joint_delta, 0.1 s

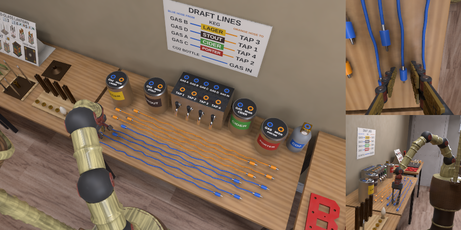R joints -42 38 30 77 17 27 -59, 507 480 809, 2 19 -98, -100 6 0, 31. Torso joints 249. Base. Camera -8 -294 2242, 46 26 -85, 41 -91 -6

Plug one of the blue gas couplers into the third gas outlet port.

R501503504500503493495500 B500500500
